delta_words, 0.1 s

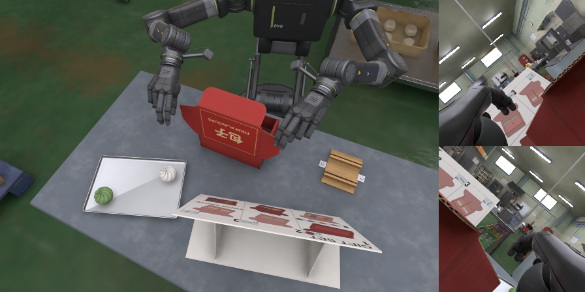R -178 659 507, -14 84 -53, -12 -55 -83, 62, tips 15 8 124, 24 86 126, 6 85 125, -10 40 66, -21 39 59. L 140 635 397, -37 77 -52, 51 63 58, 62, tips 15 -9 125, 23 -85 126, 6 -86 125, -10 -40 66, -22 -39 60. Base. Camera 857, -4 85 52, 100 5 0

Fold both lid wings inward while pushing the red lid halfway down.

R right 0t500500500i500500500m500501500r500500500l500500500 L left 11 down 20 near 30 tipaway 4 cw 2 tipright 3 open 1t500500500i500500500m500500500r500500501l500500500
